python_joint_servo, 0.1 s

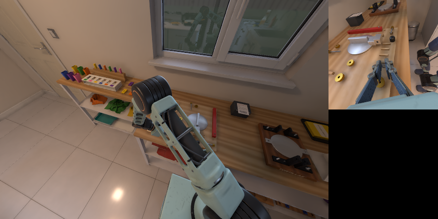R joints -57 60 2 97 -47 69 -19, 379 215 44, 32 -74 -59, -92 -39 0, 14. Torso joints 396. Base. Camera -6 161 730, 62 22 -75, 33 -94 0
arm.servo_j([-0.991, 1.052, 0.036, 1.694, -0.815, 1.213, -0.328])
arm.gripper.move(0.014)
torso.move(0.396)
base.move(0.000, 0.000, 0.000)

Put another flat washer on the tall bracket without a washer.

arm.servo_j([-0.959, 0.997, 0.029, 1.740, -0.795, 1.218, -0.333])
arm.gripper.move(0.013)
